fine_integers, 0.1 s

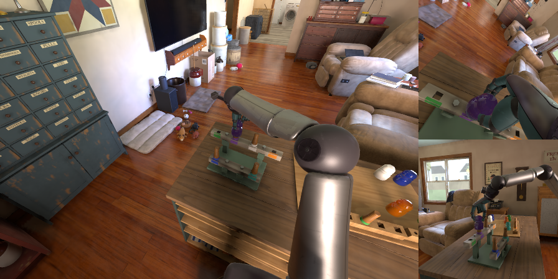R 650 321 237, 1 1 -100, 99 -16 0, 40, tips 15 20 124, 24 75 125, 6 75 125, -10 40 59, -21 40 54. Base. Camera 17 189 735, 66 30 -69, 41 -91 0
65026,32095,23685,-23957,-20314,-121,3998,1499,2019,12427,2414,7484,12539,637,7549,12499,-990,3991,5918,-2136,3953,5390,0,0,0

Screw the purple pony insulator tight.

65155,31996,23664,-28864,-12729,-188,2604,1598,2919,12227,2414,6984,12439,637,7149,12399,-990,3991,6018,-2136,3953,5490,2,-6,0
